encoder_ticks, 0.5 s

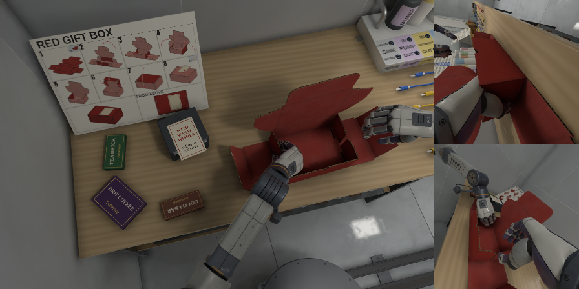R joints 39 62 -51 120 85 -37 -22, 475 -134 154, 18 31 -93, 43 83 36, 34, tips 15 23 124, 21 71 126, 4 71 125, -13 72 121, -28 74 109. L joints 20 35 -46 110 34 -45 -54, 525 85 17, 68 7 -73, -3 100 6, 0, tips 14 -38 124, 17 -51 124, 7 -50 126, -12 -48 121, -28 -48 109. Torso joints 677. Base. Camera 251 338 921, 36 -9 -93, -23 -97 0
2488,2752,1463,3410,3012,1623,1796,34,15,23,124,21,71,126,4,71,125,-13,72,121,-28,74,109,2272,2443,1530,3294,2429,1533,1430,0,14,-38,124,17,-51,124,7,-50,126,-12,-48,121,-28,-48,109,677,0,0,2048

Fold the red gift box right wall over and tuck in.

2526,2682,1527,3089,3375,1296,1254,34,15,22,124,21,71,126,4,71,124,-13,72,121,-28,74,109,2248,2445,1525,3273,2404,1587,1411,0,20,-72,107,20,-35,117,5,-40,120,-11,-46,119,-27,-48,109,677,0,0,2048
